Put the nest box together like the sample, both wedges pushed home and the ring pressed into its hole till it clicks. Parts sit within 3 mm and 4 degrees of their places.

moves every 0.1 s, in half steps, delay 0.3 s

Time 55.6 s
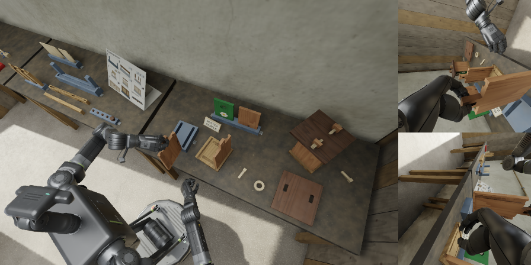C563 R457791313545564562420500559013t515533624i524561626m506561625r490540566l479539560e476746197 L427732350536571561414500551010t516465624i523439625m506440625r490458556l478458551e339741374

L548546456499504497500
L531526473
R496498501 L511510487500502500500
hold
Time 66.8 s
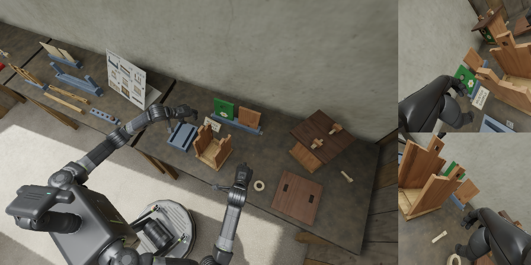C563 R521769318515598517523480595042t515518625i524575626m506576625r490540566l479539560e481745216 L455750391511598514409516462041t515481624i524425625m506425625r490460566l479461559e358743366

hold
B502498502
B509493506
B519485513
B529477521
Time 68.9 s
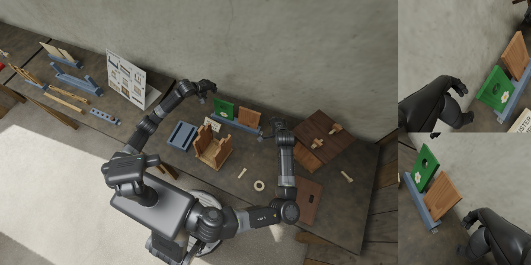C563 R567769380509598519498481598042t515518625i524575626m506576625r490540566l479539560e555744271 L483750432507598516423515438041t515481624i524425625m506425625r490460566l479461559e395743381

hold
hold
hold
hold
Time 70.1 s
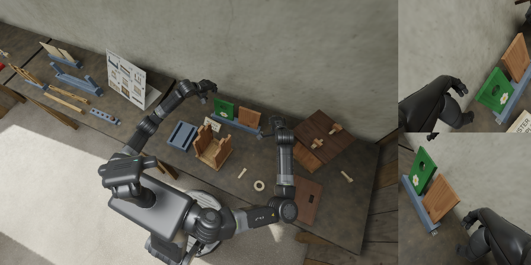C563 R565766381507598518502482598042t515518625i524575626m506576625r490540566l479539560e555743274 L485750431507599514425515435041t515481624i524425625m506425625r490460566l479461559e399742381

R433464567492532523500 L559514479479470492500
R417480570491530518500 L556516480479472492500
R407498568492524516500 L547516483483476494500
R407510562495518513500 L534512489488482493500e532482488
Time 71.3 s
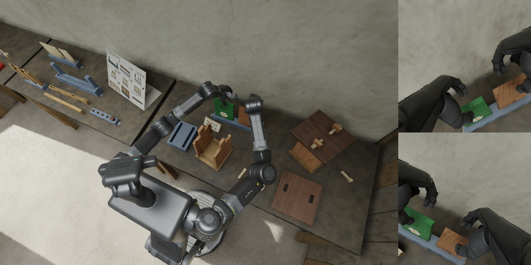C563 R535756410483598508545500589042t515518625i524575626m506576625r490540566l479539560e538737310 L508756424517598491455499411041t515481624i524425625m506425625r490460566l479461559e421736374

hold
L496498499
R496496499 L496498499
hold
hold
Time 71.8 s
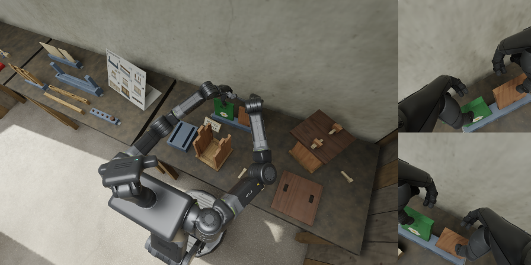C563 R535756409483598508545500589042t515518625i524575626m506576625r490540566l479539560e538737310 L508756424517598491455499411041t515481624i524425625m506425625r490460566l479461559e420735375

R495516496t500506500i500494500m500495500 L495516496t500495500i500504500m500505500
R495534496 L496534494501500498500
R497546497t500506500i500494500m500495500 L496546494t500495500m500505500
R498538499t500505500i500494500m500495500 L497538497t500496500i500503500m500505500
R498524499t500504500i500494500m500495500 L497522497t500497500i500503500m500505500
Rt500504500i500494500m500495500 Lt500497500i500503500m500505500
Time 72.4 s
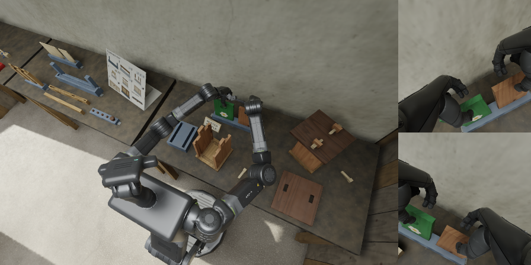C563 R535760409483598508545500589033t515523625i524570626m506571625r490540566l479539560e538738309 L507760423517598491455500411034t515477624i524428625m506429625r490460566l479461559e419737374

Rt500505500i500494500m500495500 Lt500497500i500503500m500505500
Rt500505500i500494500m500495500 Lt500496500i500503500m500505500
Rt500505500i499493500m500495500 L498498499i500503500m500505500
Rt500505500i499493500m500495500 Lt500496500i500503500m500505500
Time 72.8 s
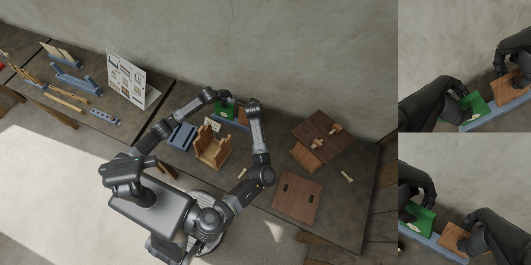C563 R535765409483598508545500589023t515527625i524564626m506566625r490540566l479539560e538741308 L507764423517598491455500411027t515474624i524431625m506434625r490460566l479461559e418741373

Rt500501500m500495500 Lt500496500i500503500m500505500
Ri500499499m500495500 Li500503500m500505500
Rm500494500 Lt500496500i500503500m500503500
Rt500504499i500498499m500499499 Lt500501500i500503501m500500499
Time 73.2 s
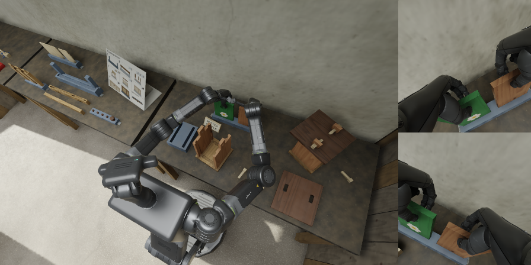C563 R535765409483598509545500589012t515532625i524558627m506559626r490540566l479539560e538741308 L507764423517598491455500411017t515470624i524435625m506440625r490460566l479461559e419741373

Rt501513497i499492498m500496498r500500499l500500499 Li500503501
Rt502522492i498488496m499493495r500500497l501500497 Li500504500
Rt503528490i497485495m499488494 Li500506500
Rr500500497 Li500506500
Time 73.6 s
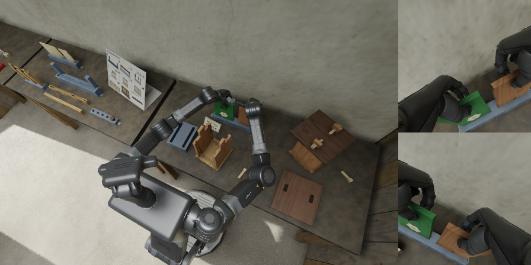C563 R535765409483598508545500589011t515530625i524557626m506557626r490540566l479539560e538741308 L507764423517598491455500411014t515469625i524439626m506442626r490460566l479461559e419741373

Rt503526490i496485494r500500497l501500497 Li500506500m500499501
Lt500493499i499503499m500501500
Rr500500497 Lt501483496i498505497m500506498r500500498l500500498
Rr500500497l500500498 Lt503475491i498509495m499510495r500500497
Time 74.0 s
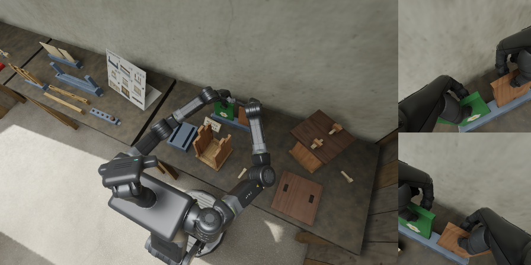C563 R535765409483598509545500589008t515533625i525556626m506556625r490540563l479539557e538741308 L508764423517598491455500411013t515471625i524444626m506442625r490460566l479461559e419741373

Lt503476491i498513494m499510495l501500497
Lt503476491i497515494m499511495r500500497
Rm499490495r500501498l500501498 Lr500500497l501499498
Ll500500498
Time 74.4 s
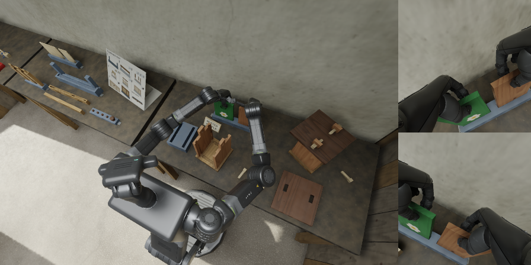C563 R535765409483598509545500589008t515532625i524555626m506556625r490540560l479539554e538741308 L508764423517598491455500411009t515467624i524443626m506443625r490460564l479460558e419741373

Lr500500497l500500498
Rr499501499l500501499
Lr500499497l500499498
hold
R497494497r500502499l500501500 L496494499
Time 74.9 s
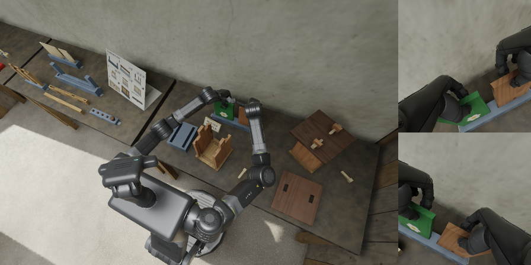C563 R535765409483598509545500589008t515533625i524556626m506556625r491541557l479540552e538741308 L508764423517598491455500411008t515467624i523444626m506443625r490460560l479460555e419741373

R497474497 L496474499r499499498l500499498
R497448497 L494450498
R489420494e506460513 L489426494
R480408486501502498500e507458511 L477418487500502500500r500498499
R462402475e507460509 L451418478500504500500
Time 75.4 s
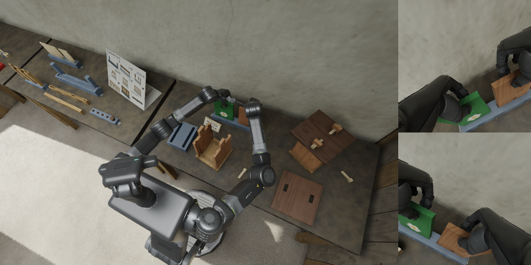C563 R535763409483598508545500589008t515532625i524556626m506556625r490543556l478542551e538741308 L507762423517598491455500411008t515467624i523444626m506443625r490459557l478459552e419740374

R447402466500504500500 L428424469500506500500
R436404460500506500500 L412428466500506500500e438498529
R434402459500506500500 L411428463500508500500e431482532
R435404457498506499500 L411428463499508502500e430476530
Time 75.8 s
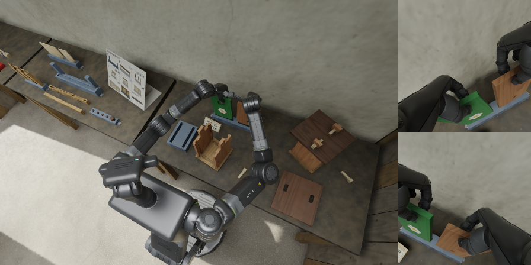C563 R531746406483598509546499589008t514533625i524555626m506556625r490543556l478542551e540734309 L502748420517598491453500412008t515467624i523444626m506443625r490457556l478458551e417736376

R437404458498506499500 L412430461499508502500e438480524
R437406458498506499500 L415432458499506502500
R436406455500506500500e488440521 L415434454500506500500e443478517
R431410451500506500500e497420509 L415434448500506500500e424456521
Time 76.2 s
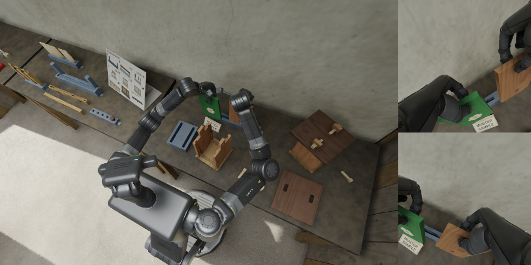C563 R519728398484598510550499587008t514533625i524555626m506556625r490543556l478542551e540727312 L485734414517598491449501414008t515467624i523444626m506443625r490457556l478458551e403734382

R426418447500506500500e503404497 L414436443500506500500e409438522
R418440444500508500500e503406492 L416442437497506501500e406430517
R417464442500510500500e499418491 L418448434497506501500e403428509
R431492451499510502500e499442491 L420450428497506501500e402424500
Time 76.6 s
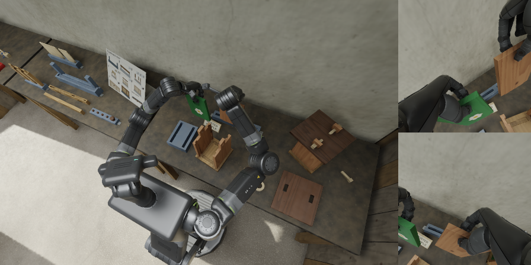C563 R506711390485598511554499584008t514533625i524555626m506557625r490543556l478542551e538715315 L469722405517598491446502416008t515467624i523444626m506443625r490457556l478458551e391730386

R452512463t505526490i497484493e501466492 L423454425499506502500e403424490
R477516481497504501500e502486494 L428460423497506501500e414434485
R493508491 L435466423497506501500e420440479
R501498498500500500500 L448472434e440458482
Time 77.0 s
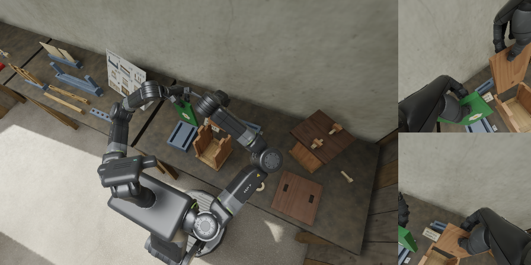C563 R491705380485598512559499581008t514533625i524555626m506557626r490543556l478542551e538699313 L453713392516598490443501418008t515467624i523444626m506443625r490457556l478458551e372716388

L461478450
L479486471500502500500
Re502490494
Rt506526490m499488494
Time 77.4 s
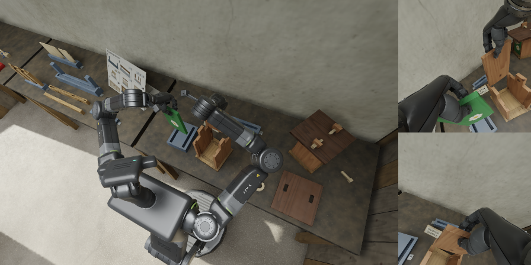C563 R489707379485598512560499580008t514532625i527554626m506557626r490543556l478542551e538698313 L441707379515598489440501420008t515467624i523444626m506443625r490457556l478458551e357705384

Re503482491
hold
hold
hold
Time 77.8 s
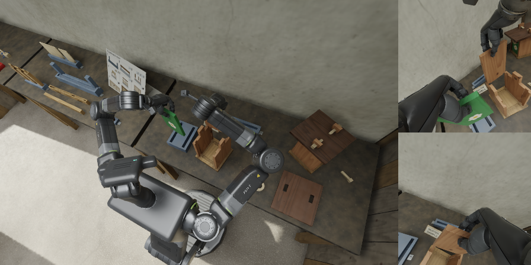C563 R489707379485598511560499580008t514532625i527554626m506557626r490543556l478542551e539696312 L439706377515598489440501420008t515467624i523444626m506443625r490457556l478458551e355704383

Rt506526490i493484493
hold
hold
Rt506526490i498483493m500491495
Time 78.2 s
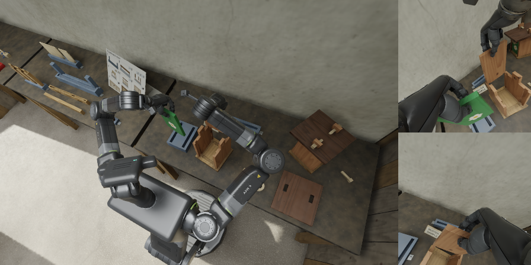C563 R489707379485598512560499580008t514532625i526554626m506557626r490543556l478542551e539695311 L439706376515598489440501420008t515467624i523444626m506443625r490457556l478458551e355704383

R502498494 L504496495
L505496493500500500500
R504498495t503526490
hold
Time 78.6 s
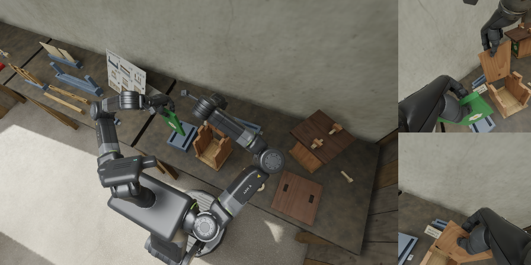C563 R489707379485598512560499580008t517532625i521556626m505555625r490543556l478542551e539695311 L439706377515598489440501420008t515467624i523444626m506443625r490457556l478458551e355704384

R501496496
Rt502526490m500492496
hold
R499502496501496498500e505494493
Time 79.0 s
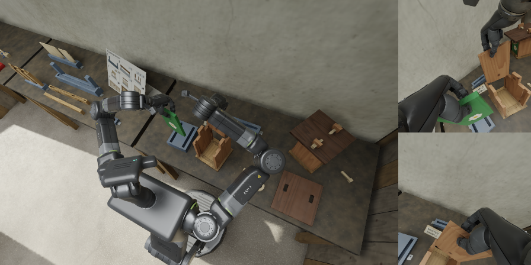C563 R490707379485598512560499580008t517532625i522556626m506555625r490543556l478542551e539695311 L440706376515598489440501420008t515467624i523444626m506443625r490457556l478458551e356703384

R499506497501490498500e511496487
R501508498503488499500e513494483
R501506498503488499500e512496485
R501506496503488499500t501526490
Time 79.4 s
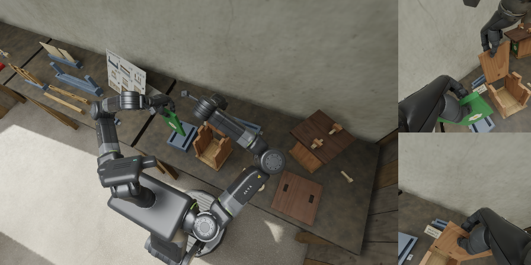C563 R490708379486598512558499581008t516532625i522556626m506555625r490543556l478542551e540695311 L440706376515598489440501420008t515467624i523444626m506443625r490457556l478458551e356703384

R501506496503490499500
hold
hold
R499496497
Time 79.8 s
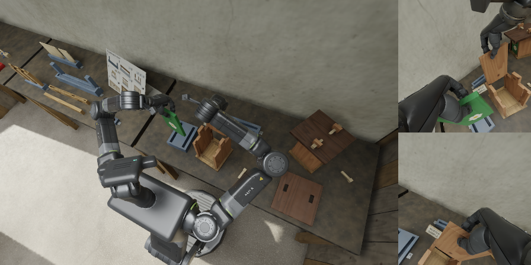C563 R490710379486598512551497586008t515532625i522556626m506556625r490543556l478542551e542694308 L440706376515598489440501420008t515467624i523444626m506443625r490457556l478458551e356703384

hold
hold
hold
R501496498499504497500
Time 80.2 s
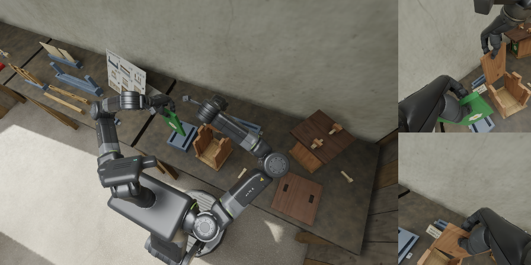C563 R490710379486598512550497586008t514533625i522555626m506556626r490543556l478542551e543695307 L440706376515598489440501420008t515467624i523444626m506443625r490457556l478458551e356703384

R499498497499508497500
R499498497499512497500
R499500497499514497500
R499500497499514497500e489486507
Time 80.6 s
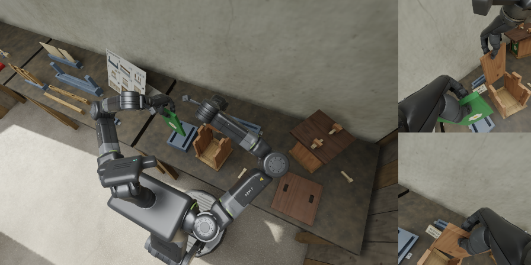C563 R490710379487598512552497586008t514533625i522555626m506556626r490543556l478542551e542695308 L440706376515598489440501420008t515467624i523444626m506443625r490457556l478458551e356703384

R497500497499512497500e490480503
R499498497499512497500e491476501
R499498497498512499500
Re494484500
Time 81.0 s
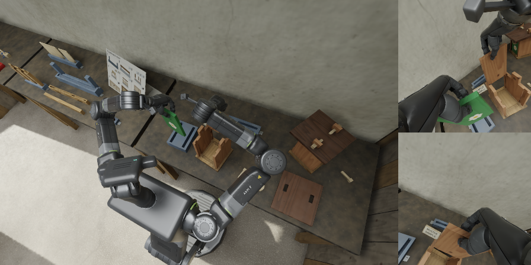C563 R489711379489599512559497581008t514533625i522555626m506556626r490543556l478542551e540693309 L440706376515598489440501420008t515467624i523444626m506443625r490457556l478458551e356703384

hold
hold
hold
hold
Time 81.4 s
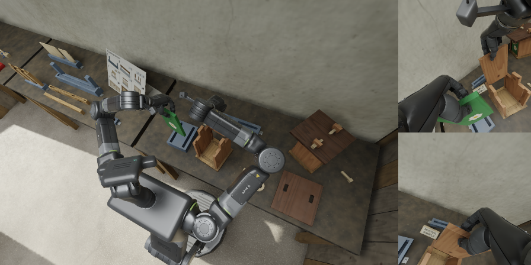C563 R489711379490599512564497577008t514533625i522555626m506556626r490543556l478542551e539689310 L440706376515598489440501420008t515467624i523444626m506443625r490457556l478458551e356703384

R502504494501500498500
R502514494501502496500
R504522495
R501522496t504525491m499490495
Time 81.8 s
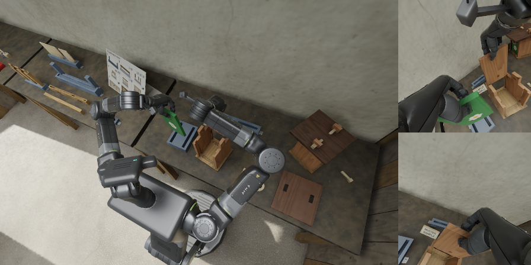C563 R489711379490599512564497577008t514533625i522555626m506557626r490543556l478542551e539689309 L440706376515598489440501420008t515467624i523444626m506443625r490457556l478458551e356703384

R501514496
hold
hold
hold
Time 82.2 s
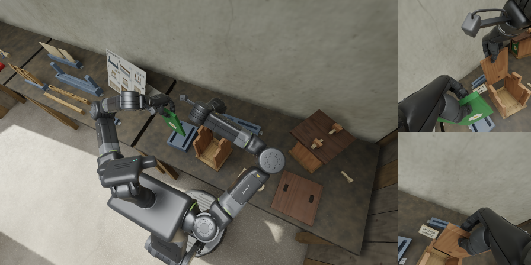C563 R489716379492599512564496576008t514533625i522555626m506556626r490543556l478542551e539691309 L440706376515598489440501420008t515467624i523444626m506443625r490457556l478458551e356703384

hold
R501518498
R501542498
R501570496
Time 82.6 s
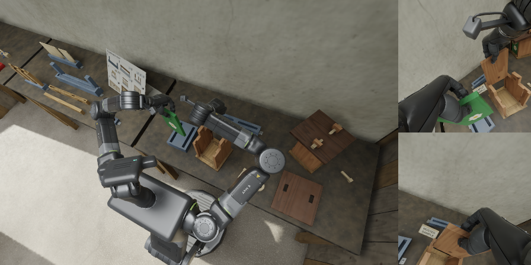C563 R489716379492599512564496576008t514532625i522555626m506556626r490543556l478542551e539691309 L440706376515598489440501420008t515467624i523444626m506443625r490457556l478458551e356703384

R501580496
R501586496 Li498513495m500511494
R499586497e508542501
R499586497e506540500
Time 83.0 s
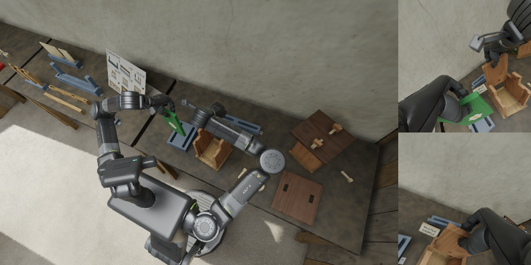C563 R489726379492599512564496576008t514532625i522555626m506556626r490543556l478542551e541695310 L440706376515598489440501420008t515467624i523444626m506443625r490457556l478458551e356703384

R499586497e507540498
R501586496
R501580496
R501566496
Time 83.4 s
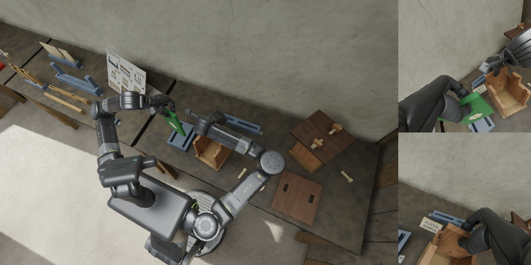C563 R489743379492599512564496576008t514532625i522555626m506556626r490543556l478542551e542704310 L440706376515598489440501420008t515467624i524444626m507443625r490457556l478458551e356703384

R501550496
R499534497
R499522497
R499510497
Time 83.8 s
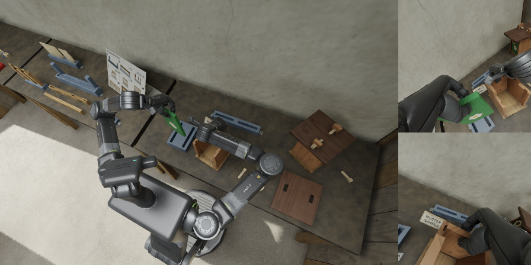C563 R489758379492599512564496576008t514532625i522555626m506556626r490543556l478542551e543713310 L440706376515598489440501420008t515467624i524444626m507443625r490457556l478458551e356704384

hold
hold
R501502496t502513497i499491497m500495498
Rt500499500i500499500m500499500
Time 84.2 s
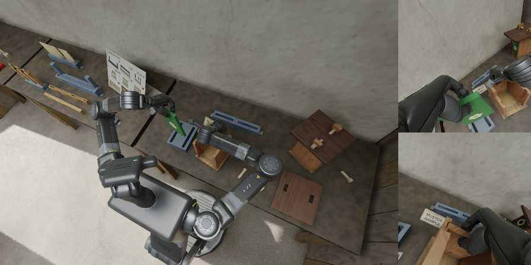C563 R489763379492599512564496576008t514532625i522555626m506556626r490543556l478542551e543716310 L440706376515598489440501420008t515467624i524444626m507443625r490457556l478458551e356704384

Ri500501500m500501500 Lt505476491m498512494
R501498498t500499500i500502500m500502500 L503496497
R501476498t500499500i499502500m500502500 L517488487e513476500
R501446498t500498500i499503500m500503500 L535480474e525456501
R502416494t501493499i500510499m500508499r500499504l501498502 L558472459501498503500e556442505
R510408489501498503500t501494499i501510499m500508499l500499503 L574472448503498503500e571432503
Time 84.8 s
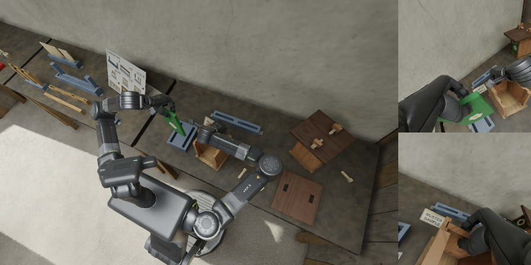C563 R489763379492599512564496576012t514530625i522557626m506558626r490543556l478542551e543716309 L440706376515598489440501420008t515467624i524444626m506443625r490457556l478458551e356704384

R541424475507490511500t501498499i502507499r500498507l501498505 L585478442e584432499
R575456457510482521500l500500504 L588486439504498501500
R597484444511476528500r500500504l500499502 L588498439503498503500
R599496438512476530500r500500502l500500502e575528331 L590506439
